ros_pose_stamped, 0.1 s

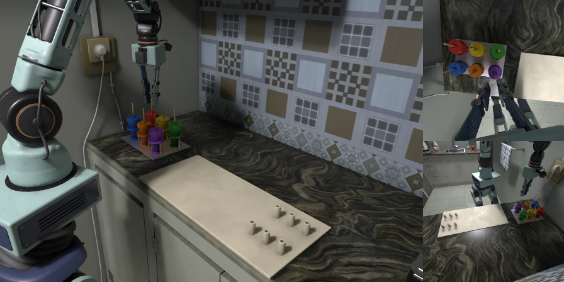R 508 48 214, 0 1 -100, 1 -100 -1, 20. Base. Camera -378 -642 560, 81 41 -42, 46 -89 2
pose: {position: {x: 0.5078, y: 0.0485, z: 0.2142}, orientation: {x: -1.000, y: -0.004, z: 0.000, w: 0.003}}
gripper: {position: 0.0203}
base: {forward: 0.0000, left: 0.0000, turn_left: 0.000}

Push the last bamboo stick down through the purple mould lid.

pose: {position: {x: 0.4926, y: 0.0667, z: 0.2463}, orientation: {x: -1.000, y: -0.004, z: 0.002, w: -0.001}}
gripper: {position: 0.0600}
base: {forward: 0.0001, left: 0.0000, turn_left: 0.000}
